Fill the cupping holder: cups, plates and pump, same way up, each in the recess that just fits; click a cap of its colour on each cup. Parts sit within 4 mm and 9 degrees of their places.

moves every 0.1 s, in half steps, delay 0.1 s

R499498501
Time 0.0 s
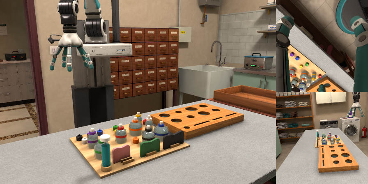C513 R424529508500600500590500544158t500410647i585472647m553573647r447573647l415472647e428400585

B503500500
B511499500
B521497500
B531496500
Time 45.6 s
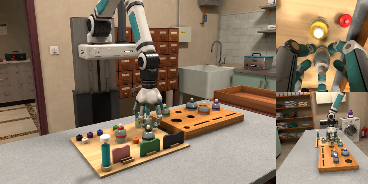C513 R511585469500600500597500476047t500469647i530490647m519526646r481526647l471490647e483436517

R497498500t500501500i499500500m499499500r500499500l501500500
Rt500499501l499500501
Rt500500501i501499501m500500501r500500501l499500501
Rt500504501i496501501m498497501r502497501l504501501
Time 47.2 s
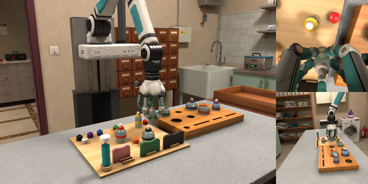C513 R514576471500600499597499476030t500478646i522493646m514519646r487519646l479493646e483430521

R582488543
R582496546
R582498546
R580498545
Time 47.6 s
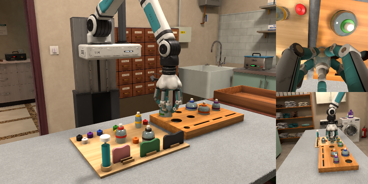C513 R534573482500600499597500476030t500478646i522493646m514519646r487519646l479493646e491429528

R582498543
R582502543
R573506540
R555512533
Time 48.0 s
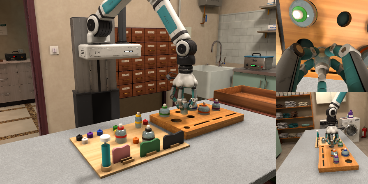C513 R551573490500600499597500476030t500478646i522493646m514519646r487519646l479493646e500433534

R534510520t500510495
R511504509
R500498503
Rl514504492
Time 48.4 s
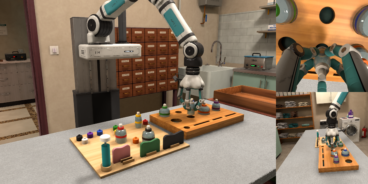C513 R559575495500600499597500476030t500478646i522493646m514519646r487519646l479493646e505436536

hold
R497502500
R497512500
R496520501
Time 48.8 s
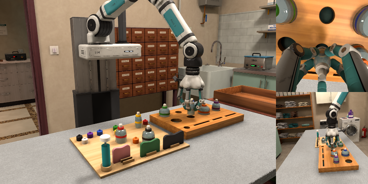C513 R559576495500600500597500476030t500478646i522493646m514519646r487519646l479493646e505436536

R496518501
R497516500
R497516500500500500500
R497514500
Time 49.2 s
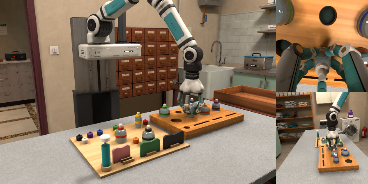C513 R559581495500600500597500476030t500478646i522493646m514519646r487519646l479493646e506439535

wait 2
Ri485504492l514504493
hold
Rt500505498i492502497m496494497r504494497l507502497
Rt500501500i500501500m500499500r500499500l501500500
